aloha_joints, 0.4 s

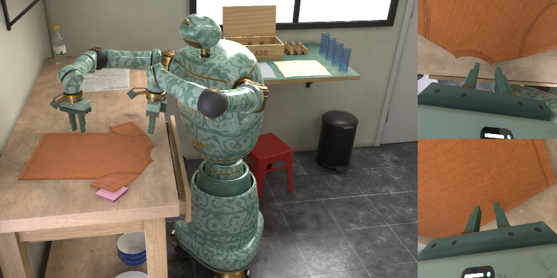R joints 113 36 -91 83 -122 116 -16, 593 -210 936, -1 1 -100, 42 -91 -1, 30. L joints 122 22 -89 118 132 -102 88, 416 21 968, 12 -9 -99, -66 -75 -1, 34. Torso joints 202. Base. Camera 1245 1217 1737, -60 -63 -49, -73 68 1
[2.134, 0.375, -1.550, 2.067, 2.312, -1.785, 1.529, 0.31, 1.974, 0.630, -1.587, 1.450, -2.131, 2.030, -0.282, 0.27, 0.202, 0.000, 0.000, 0.000]

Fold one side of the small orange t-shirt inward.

[2.112, 0.208, -1.560, 1.943, 2.310, -1.790, 1.573, 0.31, 1.956, 0.641, -1.576, 1.377, -2.155, 2.039, -0.121, 0.27, 0.203, 0.000, 0.000, 0.000]
